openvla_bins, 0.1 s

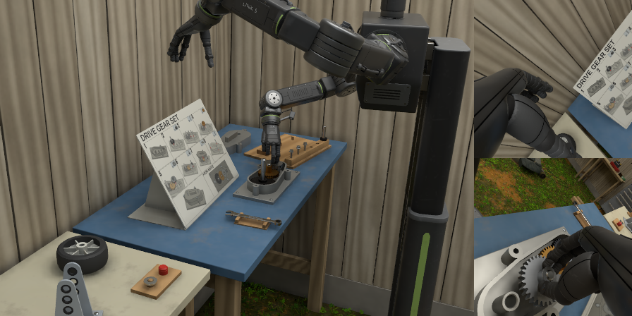R 127 5 1918, -2 93 36, 2 36 -93, 15, tips 12 25 104, 20 52 105, 5 53 105, -8 36 47, -18 35 42. L -101 -234 1346, -2 93 37, 79 24 -56, 81, tips 13 10 103, 18 -89 104, 3 -90 105, -11 -90 102, -24 -88 86. Base. Camera 782, 2 -93 -37

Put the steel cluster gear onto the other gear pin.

128 128 128 128 128 128 2 128 128 128 128 128 128 128 128 128 128 128 128 128 128 128 128 128 128 128 128 128 255 128 128 128 128 128 128 128 128 128 128 128 128 128 128 128 128 128 128
